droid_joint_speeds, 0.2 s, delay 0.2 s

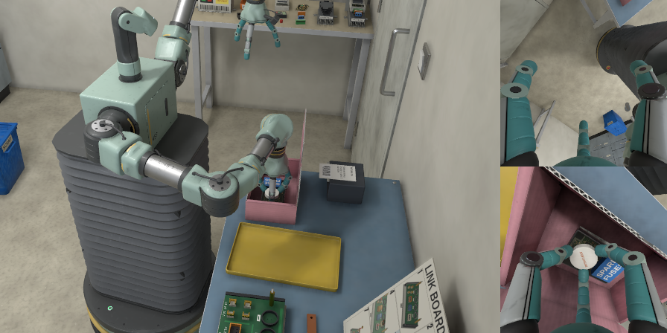R joints 85 16 -79 98 -137 124 116, 478 -25 49, 0 0 -100, -20 98 0, 39, tips 0 -27 146, 24 14 146, -24 14 146. L joints 2 136 26 109 -77 116 -97, 307 333 351, 0 0 -100, 0 -100 0, 142, tips 0 82 147, 71 -41 147, -71 -41 147. Torso joints 245. Base. Camera 708 -1159 1055, -20 76 -62, 96 28 3

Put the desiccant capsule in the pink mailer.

[0.00, 0.00, 0.00, 0.00, 0.00, 0.00, 0.00, 0.83, 0.000, 0.000, 0.000, 0.000, 0.000, 0.000, 0.000, 0.000, 0.000, 0.00, 0.00, 0.00, 0.00, 0.00, 0.00, 0.00, 0.00, 0.000, 0.000, 0.000, 0.000, 0.000, 0.000, 0.000, 0.000, 0.000, 0.000, 0.000, 0.000, 0.00]
